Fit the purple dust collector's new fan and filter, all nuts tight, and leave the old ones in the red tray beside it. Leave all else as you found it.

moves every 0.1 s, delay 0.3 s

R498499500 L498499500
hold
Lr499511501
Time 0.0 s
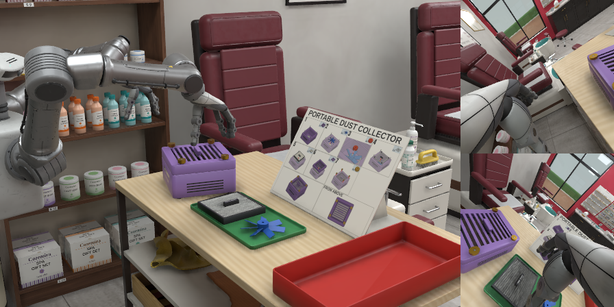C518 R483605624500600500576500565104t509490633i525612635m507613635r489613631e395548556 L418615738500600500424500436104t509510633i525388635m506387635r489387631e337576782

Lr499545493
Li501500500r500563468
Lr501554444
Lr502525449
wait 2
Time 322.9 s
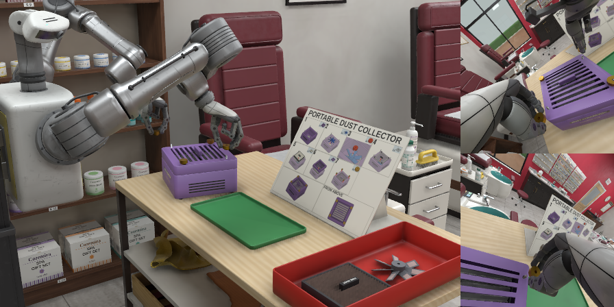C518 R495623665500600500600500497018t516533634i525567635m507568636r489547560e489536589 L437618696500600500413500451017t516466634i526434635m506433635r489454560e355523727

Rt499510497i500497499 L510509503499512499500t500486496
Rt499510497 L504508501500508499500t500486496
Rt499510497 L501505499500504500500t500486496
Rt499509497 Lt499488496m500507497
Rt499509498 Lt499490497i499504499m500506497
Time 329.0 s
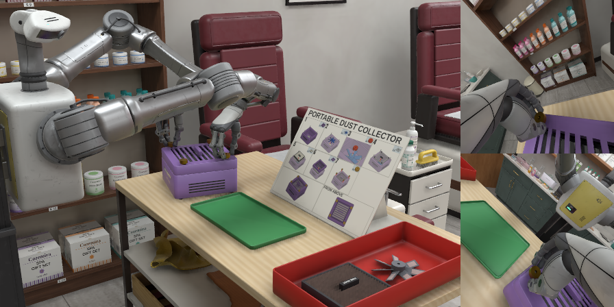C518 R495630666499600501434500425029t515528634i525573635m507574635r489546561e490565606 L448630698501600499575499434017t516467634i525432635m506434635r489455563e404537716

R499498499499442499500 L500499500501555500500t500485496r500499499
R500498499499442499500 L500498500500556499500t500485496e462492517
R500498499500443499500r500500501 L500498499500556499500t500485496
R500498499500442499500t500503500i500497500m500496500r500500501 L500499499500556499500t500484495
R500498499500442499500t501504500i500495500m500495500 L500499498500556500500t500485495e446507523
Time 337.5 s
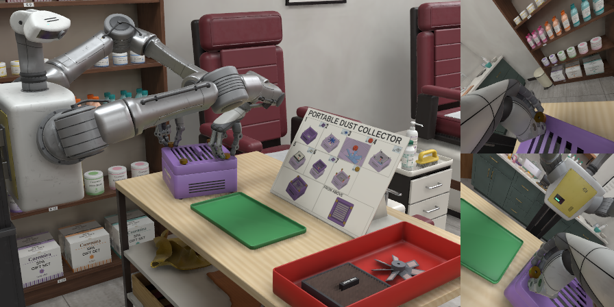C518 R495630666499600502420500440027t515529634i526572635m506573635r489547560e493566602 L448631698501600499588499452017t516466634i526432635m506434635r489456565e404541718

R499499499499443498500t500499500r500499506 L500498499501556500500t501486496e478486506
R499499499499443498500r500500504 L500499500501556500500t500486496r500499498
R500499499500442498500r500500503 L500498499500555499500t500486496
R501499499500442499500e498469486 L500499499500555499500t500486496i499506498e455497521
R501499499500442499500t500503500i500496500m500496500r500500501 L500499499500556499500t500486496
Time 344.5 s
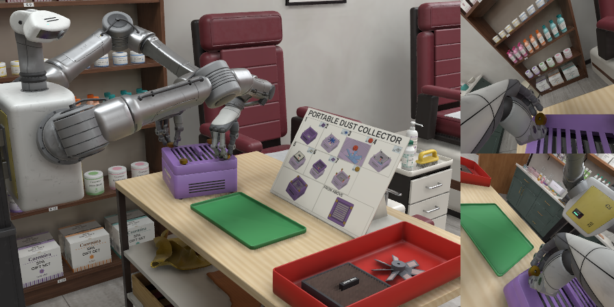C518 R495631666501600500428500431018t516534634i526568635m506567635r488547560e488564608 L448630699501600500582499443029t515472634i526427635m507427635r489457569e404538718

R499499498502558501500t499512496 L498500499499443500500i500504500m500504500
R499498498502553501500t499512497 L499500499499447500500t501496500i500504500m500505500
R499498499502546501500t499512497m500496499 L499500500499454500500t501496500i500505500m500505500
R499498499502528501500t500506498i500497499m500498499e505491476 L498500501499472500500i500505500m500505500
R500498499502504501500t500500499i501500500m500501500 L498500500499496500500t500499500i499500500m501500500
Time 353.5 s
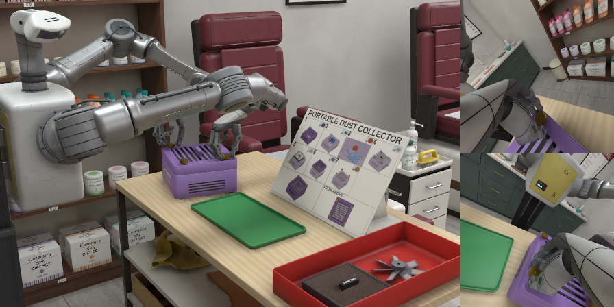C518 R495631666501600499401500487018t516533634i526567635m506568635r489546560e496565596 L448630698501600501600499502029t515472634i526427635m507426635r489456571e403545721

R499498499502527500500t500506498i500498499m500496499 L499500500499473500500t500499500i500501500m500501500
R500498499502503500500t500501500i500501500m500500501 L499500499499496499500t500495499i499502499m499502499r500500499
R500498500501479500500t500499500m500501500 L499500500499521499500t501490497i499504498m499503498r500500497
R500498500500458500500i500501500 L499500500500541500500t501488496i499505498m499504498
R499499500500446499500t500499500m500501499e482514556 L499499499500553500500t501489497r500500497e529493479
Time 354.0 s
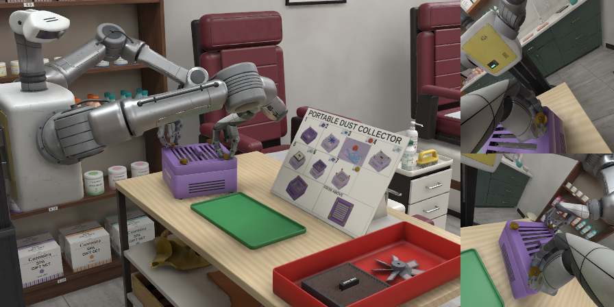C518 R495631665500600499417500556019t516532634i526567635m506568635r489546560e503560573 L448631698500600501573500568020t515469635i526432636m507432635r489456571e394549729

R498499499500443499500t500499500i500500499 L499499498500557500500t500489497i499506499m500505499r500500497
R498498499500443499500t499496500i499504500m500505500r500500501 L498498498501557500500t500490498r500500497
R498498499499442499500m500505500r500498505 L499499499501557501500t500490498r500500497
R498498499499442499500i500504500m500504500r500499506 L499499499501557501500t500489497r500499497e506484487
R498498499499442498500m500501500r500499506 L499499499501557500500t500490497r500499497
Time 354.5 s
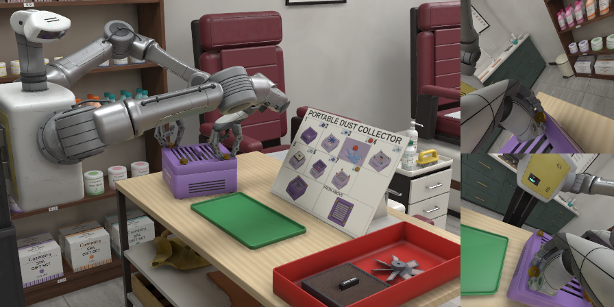C518 R495631666500600501402500478022t515531635i526569635m506570635r489546560e498565592 L448631698501600499600499493017t516466634i526432635m506433635r489456566e402546723

R498498499499442498500r500499506e476483527 L499499499501557499500t500489497r500499497
R498499499499443498500 L500499499501556499500t500489497r500499498
R499499500499443498500r500499503 L500499499501556500500t500490497e479486506
R500499499499442498500 L500499499501556500500t500489497r500498499
R500499499499442499500r500500501 L500499499500556500500t500489497
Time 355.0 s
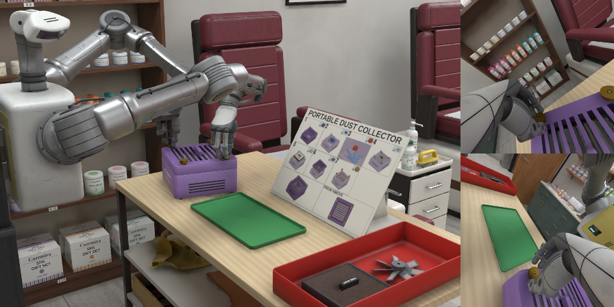C518 R495630666499600501471501404030t515528635i526574635m506574635r489544569e486561610 L448631698500600499543499410017t516466634i526432635m506434635r489455562e402537718

R500499499499442499500e498470487 L500499499500556500500t500489497e454497521
R500500499500443499500t501505500i500498500m500497500 L500499499500556499500t499489497
R500500498500443499500t501506500i500494500m500495500 L500499499500556499500t499489497e444506522
R500499498500447499500t501506500i500491500 L500499498500552499500t499489497
R500498498500454500500t500501500i500496500m500495500 L500499498499544500500t499489497
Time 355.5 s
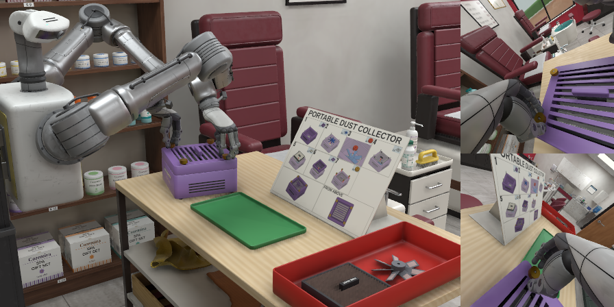C518 R495631666500600500568500427030t515528635i526574635m506574635r489544571e482546608 L448631699499600500443500418017t516467634i526433635m506434635r489453560e384532726

R500499498500472500500m500495500 L500499499499526500500t500494498i500502499m500502499
R500499498501496500500t500504499i500499500m500499500 L500498499499503499500t500501500i500501500m500501500
R500499498501521500500t501509498i499497499m500499499r500500498e493505516 L500498498499479499500i500499500m500499500e517496495
R500499499500540500500t501511497i499496499m500499498r500500497 L500498498499459500500
R500499499500551500500t501511497m500497498r500500497 L500498499500448500500t500501500i500499500m500499500e553491482
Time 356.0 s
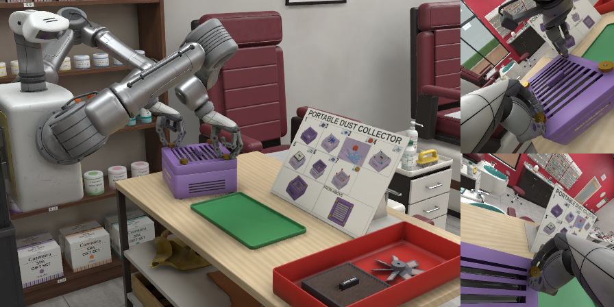C518 R495631666500600500600500491020t515531635i526568635m506567636r489544571e486537595 L448631699499600501403500477018t516467634i526433635m506434635r489453560e362535734

R501499499500555500500t501511497i499495499r500500497 L501498499501444500500i500499500
R501499498500555500500t501512497m500496499r500500497 L501497498502443501500t499504500i500495500m500495500
R500499498500555500500t501512497i499494498r500500497 L500498498502444501500t499504500m500494499r500502505e553503477
R500499498500555500500t501512496r500500497 L499499498501444501500t500503500m501495500
R500499498500555500500t501512496r500501497 L499499498501444501500r500501506
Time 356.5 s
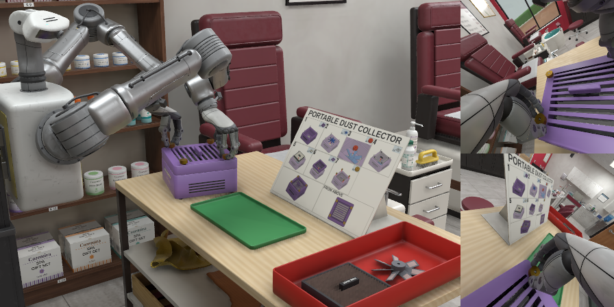C518 R495631666500600501563501422018t516533634i526568635m506568634r489544567e482544607 L448630699501600498449499414022t515469634i526431635m506431636r489453560e379532728

R500499498500555500500t501512497r500501497 L499499498501444501500r500501506e532514488
R500499498500555501500t501512497r500501497 L499499498501444501500r500501505
R500499498500555501500t500512497r500501498 L499499498500444501500r500501504
R500499498500555500500t500512497 L499500499500444501500r500501502e513521502
R499499498501555500500t500512497r500502499e523509470 L499500500500445501500
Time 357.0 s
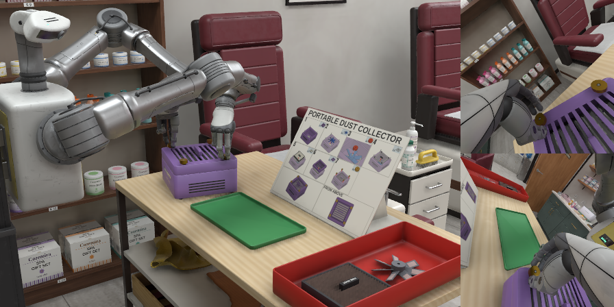C518 R495631666501600500467500406018t516534634i526568635m506567635r489545562e484559612 L448630698501600499547499412030t515473634i526427635m507426636r489455568e400536719

R499499497501556501500t500512496i499493498 L499500499500445501500
R500499497501556501500t500512497 L498500498500444501500t501496500i500503500m500504500
R500499496501555501500t501513496m500498499 L499500499500444501500t501495500i500505500m500505500e487515516
R499498498502552501500t500506499i499498500m500499500 L499499499500448500500t501495500m500506500
R499498499502545501500t500499500i499501500 L498499500499455500500t501496500i500505500m500506500
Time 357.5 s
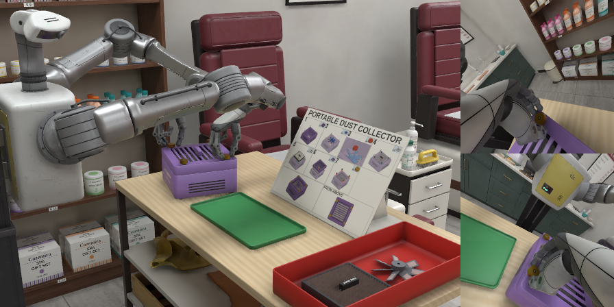C518 R495631666501600499403501478018t516533634i526567635m506567635r489547560e495566598 L448631699501600500600499493030t515473634i526427635m507426636r489457571e404545721

R499498500502527501500t500498500i499502500m500499499 L498499500499473500500t501496500i499500500m500505500
R499498499501503501500t500499500 L498500500499497501500t500499500i499501500m500501500
R500499499501479501500t500499500i500502500m500500499e494506522 L499500500500521501500t500494498i499502499m500502498r500500499
R500499499500460500500m500501500 L499500500500540500500t501490497i499506499m500504498r500500497e523496484
R499498500500449499500t499496500i500505500m500505500r500499501 L499499499500551500500t501488496i499506498
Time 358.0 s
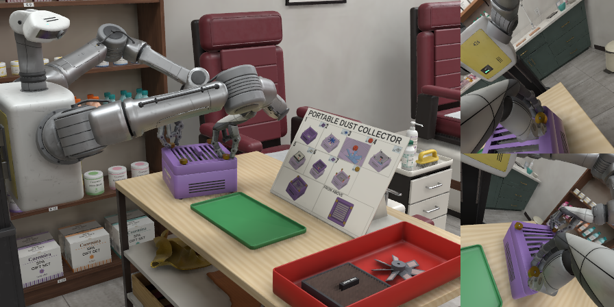C518 R495631666501600500412501547021t515531635i526568635m506568635r489547560e503562576 L448631698501600500580499560020t515468635i526431636m507433636r489457571e395549729

R498498499500445499500i500505500m500506501r500498505 L498498499501554500500t501490497i499507498m500505498r500500497
R498498499499444499500m500506500r500499506 L499498499501555500500t501490497r500500497e515487483
R498498500499444499500i500501500m500502500r500499506 L499498499501555500500t500490497r500500497
R498498500499445499500t500500499i500499500m500499500r500499505 L499498500501555500500t500490497r500500497
R498498499499445498500r500498505 L500498500501555500500t500490497r500499497
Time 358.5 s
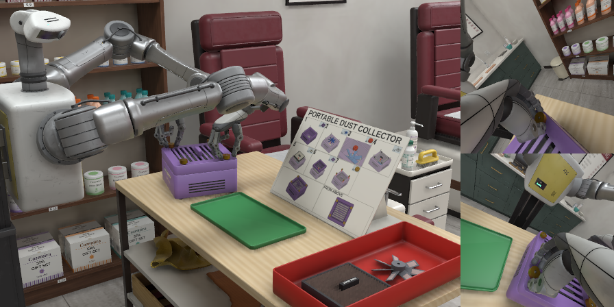C518 R495631666500600502405500469030t515527635i526574635m506574635r489545563e497565594 L448631698501600499599499484017t516466634i525432635m507434635r489457568e403546722

R498498499499445498500 L500498499501554500500t500489497r500499497e491483497
R499499499499444498500e478470517 L500498499501554499500t500489497r500499497
R499499499499444498500 L500498499501554499500t500489497
R499498499499445498500 L500498499501554500500t500489497r500499498
R500499499499445499500 L501498499500555500500t500489497e462493517
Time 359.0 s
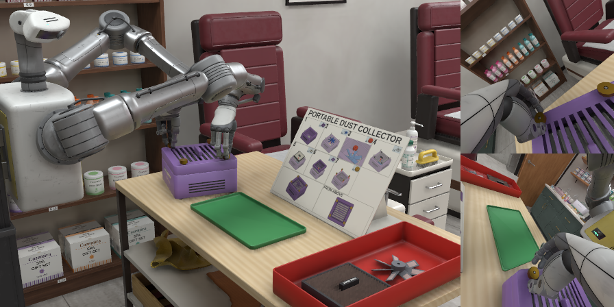C518 R495630666499600502476501403030t515527634i526574635m506574635r489543571e485561611 L448631698500600499538499407018t516467634i525432635m507434635r489456563e401538719

R501500498500444499500 L501498499500555500500t500489497r500498499
R500499498500445499500 L500498498500554499500t500489497
R500499499500445500500 L501498498500554499500t500489497i500505499m500503499e445507522
R500499499500449500500 L500499499500551499500t500489497i500504499m500505498
R499499498500456499500 L499499500499544499500t500488497
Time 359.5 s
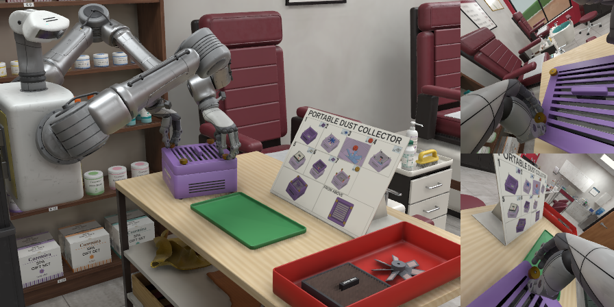C518 R495631666500600500570500429030t515527634i526574635m506574635r489543571e481544608 L448631699499600500441500419018t516467634i525433635m506434635r489454560e384532726

R499499498501469499500 L499499499499530499500t500488497e474505507
R500499498501486500500 L500499499499514499500t500489497
L501499498t500489497
Lt500489497
R499499499500500500500 Lt500489497
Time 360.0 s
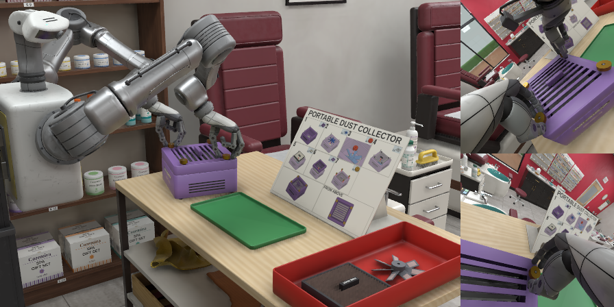C518 R495631666501600500600499497030t515527634i526574635m506574635r489543571e485535595 L448631699500600501402500481017t516467634i526433635m506434635r489453560e361535734

Lt500489497
Lt500489497m500506498
R500497499 L500499499t500494499i500501500m500503499
R500491499 L500498499t500499500i500501500m500501500
R500485497t499496500i500505500m500505500 L500495499t500501500i500499500m500499500
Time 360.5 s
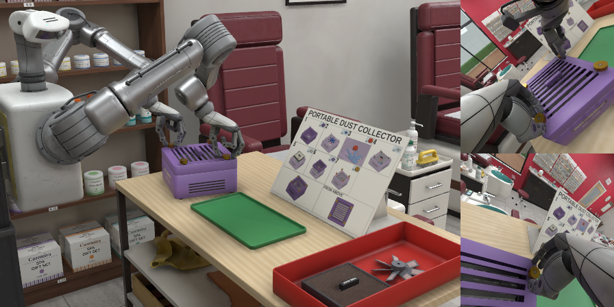C518 R495631666500600500600500497030t515527634i526574635m506574635r489543571e485534594 L448631698501600500402501482018t516467634i526434635m507433635r489453560e360535734

R500480494t499492500i500508500m500509500 L500490499
R502477487t499491500i500509500m500509500 L498484499500499500500t500498500i500500499m500500499
R503476476 L496480500500498500500t500499500i500499500m500499500r500501501
R505477465 L490478504500495500500t499504500i500495500m500495500r500502505
R507478455 L481476510500492500500t499508500i500491501m500492501r500501506
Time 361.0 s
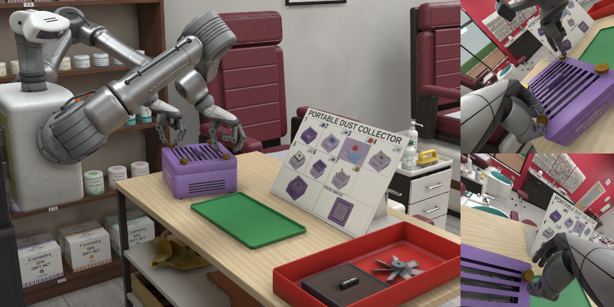C518 R495624665500600500600500497042t514522634i526580635m506580635r489543571e485532592 L448628699500600500402500481020t515469634i526433635m507432635r489453560e359535734

R507481452 L471477516500490501500t498511499i500488500m500489500r500501506
R505485456 L462479522500489501500t498511500i500488500m500489500r500501506e450504498
R504490465 L459482524500488500500t499507500
R503493477 L462486522500489501500r500501503
R502496487 L471491517500491501500
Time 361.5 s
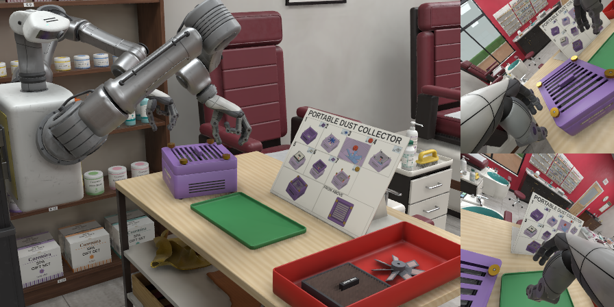C518 R498613644501600501600499497050t513518634i526584635m506583635r489543571e487523571 L439617705500600500405500469038t514477634i526423635m507422635r489455567e345533734

L481495512500494501500
L489497506
L495498501501499501500
hold
hold
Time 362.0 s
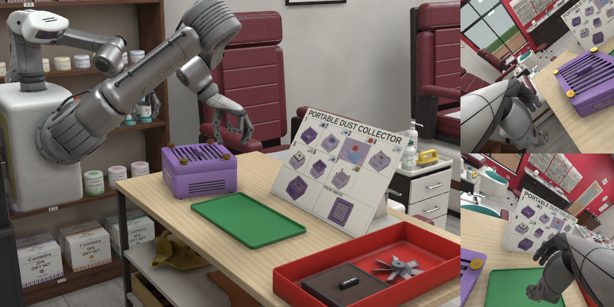C518 R499611636500600500600500497050t513518634i526584635m506583635r489543571e487521560 L423611715501600499411501454049t513482634i526417635m507417635r489456571e321540733

hold
L500499499
hold
hold
hold
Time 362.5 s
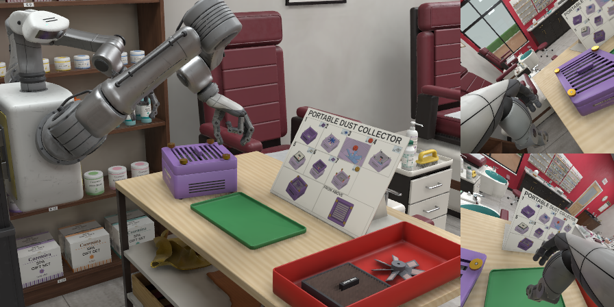C518 R499611636500600500600500497050t513518634i526584635m506583635r489543571e487521560 L423611715500600500411500454049t513482634i526417635m507417635r489456571e320540732

hold
hold
hold
hold
hold
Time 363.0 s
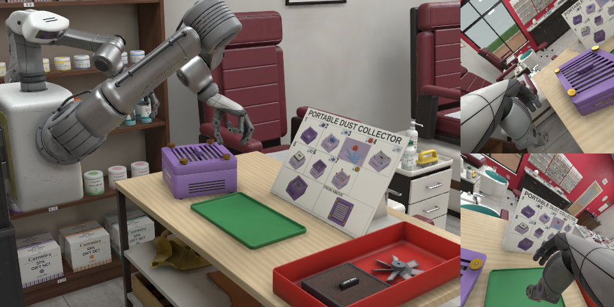C518 R499611636500600500600500497050t513518634i526584635m506583635r489543571e487521560 L423611715500600500411500454049t513482634i526417635m507417635r489456571e320540732

done
